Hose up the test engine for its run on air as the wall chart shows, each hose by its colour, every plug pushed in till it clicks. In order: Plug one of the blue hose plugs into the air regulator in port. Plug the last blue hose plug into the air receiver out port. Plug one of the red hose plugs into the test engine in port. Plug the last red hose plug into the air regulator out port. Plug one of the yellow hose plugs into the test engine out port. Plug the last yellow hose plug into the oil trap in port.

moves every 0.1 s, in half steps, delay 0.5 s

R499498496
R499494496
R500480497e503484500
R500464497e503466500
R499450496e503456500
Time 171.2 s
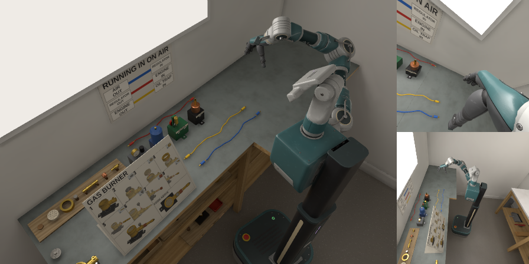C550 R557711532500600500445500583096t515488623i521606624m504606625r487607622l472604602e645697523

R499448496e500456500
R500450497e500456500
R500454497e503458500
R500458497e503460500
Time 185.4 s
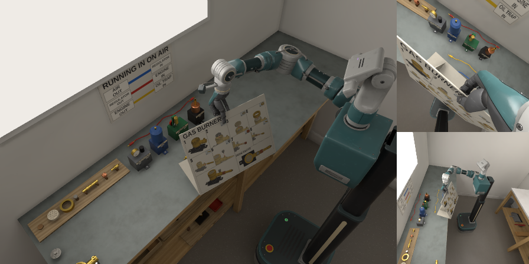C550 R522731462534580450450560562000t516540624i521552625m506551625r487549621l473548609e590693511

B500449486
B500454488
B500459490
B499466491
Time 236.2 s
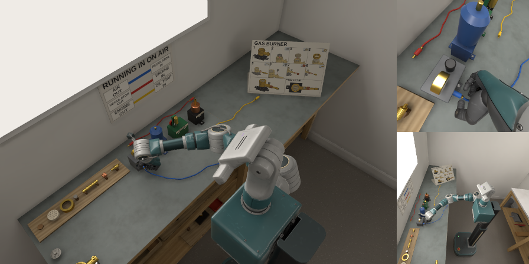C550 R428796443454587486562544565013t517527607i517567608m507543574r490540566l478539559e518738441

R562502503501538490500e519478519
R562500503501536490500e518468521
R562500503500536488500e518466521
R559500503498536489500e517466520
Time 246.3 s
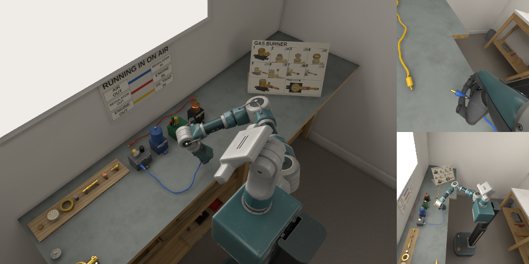C550 R492796455477595519597524496001t518534606i519556608m507545562r490543556l478542551e553720458

R462500496501464509500
R462502496502464511500
R462506496499464510500
R460512497499462510500
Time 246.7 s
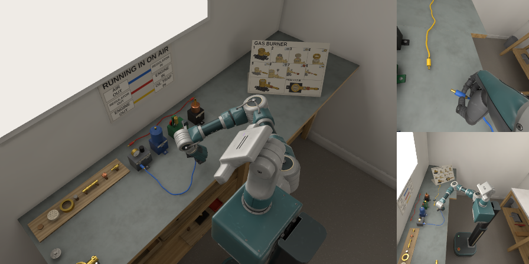C550 R484796455465593512592531523001t518534606i519556608m507545562r490543556l478542551e551719458

R460520500498464508500
R458524505495468508500i501492496
R460522512496476505500t502510495i502491495
R463514519498486504500t501512494i502489494
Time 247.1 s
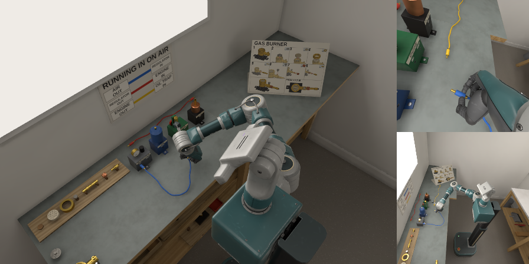C550 R475796454457590502581537546001t518534606i519556608m507545562r490543556l478542551e550719458

R474508519t502513493i503488493
R488502510t502512494i502489493
Rt501507496i501493496
Rt501507497
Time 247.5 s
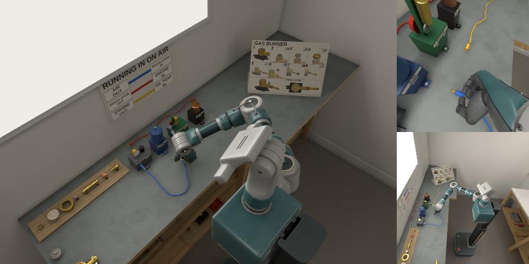C550 R466801454453588488565543563001t518534606i519556608m507545562r490543556l478542551e547721457

hold
hold
hold
hold
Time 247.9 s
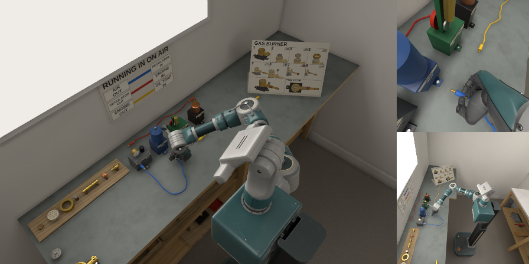C550 R461803457453587486562544565001t518534606i519556608m507545562r490543556l478542551e545721457

R502498496
hold
hold
hold
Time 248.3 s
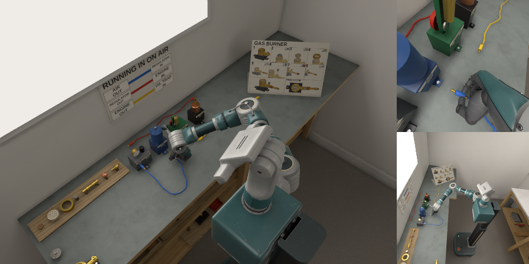C550 R461802457453587486562544565002t518534607i519556608m507545562r490543556l478542551e545721457

hold
R489500509499500498500
R478498521498498497500t501511495i502490495
R469498529498496497500t501512494i502490494
R467498531498496497500i502489494
R473498525
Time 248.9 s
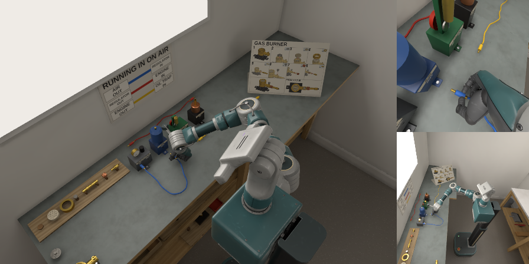C550 R462802457453587486562544565002t518534607i519556608m507545562r490543556l478542551e545721457

R480496517
R490498506
hold
hold
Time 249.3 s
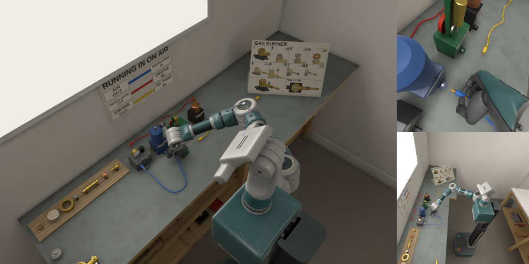C550 R457802462455588484562544566001t518534607i519556608m507545562r490543556l478542551e541721456

hold
hold
hold
R500498500499504498500
